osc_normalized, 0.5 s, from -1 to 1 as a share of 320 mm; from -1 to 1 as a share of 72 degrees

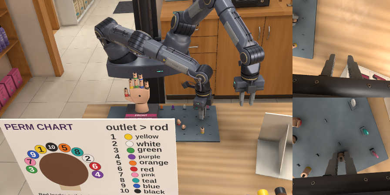R 480 243 828, 0 0 -100, -87 50 0, 15. L 555 414 943, 0 0 -100, -1 100 0, 29. Camera 1580 64 1737, -81 -5 -58, 0 100 -9

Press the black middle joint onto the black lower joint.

[-0.028, -0.102, 0.190, 0.001, 0.000, 0.058, 1.00, 0.014, -0.099, -0.014, -0.002, 0.001, 0.060, 0.48]
